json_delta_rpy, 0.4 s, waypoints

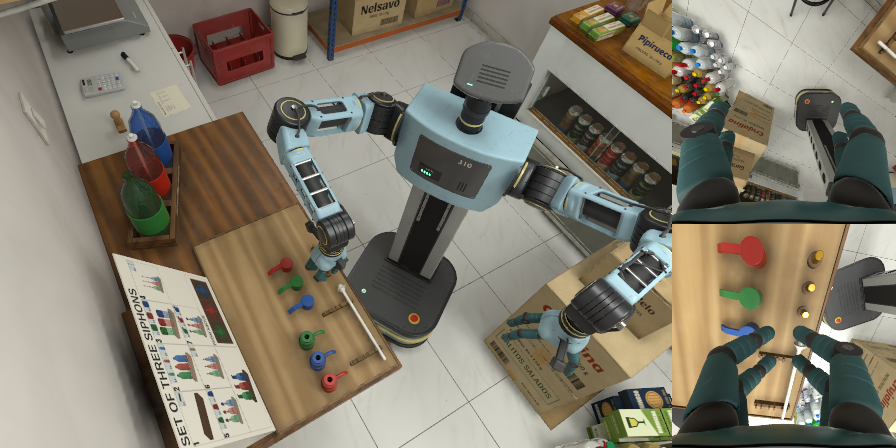R 471 -158 123, -3 -9 -100, -94 35 0, 18, tips 19 -17 131, 19 17 131, -19 17 131, -19 -17 131. L 465 347 289, 0 0 -100, 0 -100 0, 112, tips 19 66 131, 19 -66 131, -19 -66 131, -19 66 131. Base. Camera 949 74 1165, -49 -22 -84, -50 86 7

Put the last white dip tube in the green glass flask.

{"right": {"position": {"x": 4.4, "y": 87.9, "z": -37.6}, "rotation": {"roll": 4.8, "pitch": -1.5, "yaw": -9.7}, "thumb": {"thumb_x": 0.0, "thumb_y": 0.1, "thumb_z": 0.5}, "index": {"index_x": 0.0, "index_y": -0.4, "index_z": 0.1}, "middle": {"middle_x": 0.0, "middle_y": 0.1, "middle_z": 0.3}, "ring": {"ring_x": 0.0, "ring_y": -0.4, "ring_z": 0.1}}, "left": {"position": {"x": 0.1, "y": 0.7, "z": 0.0}, "rotation": {"roll": -0.1, "pitch": 0.0, "yaw": 0.0}}, "base": {"forward": 0.1, "left": -0.1, "turn_left": 0.0}}
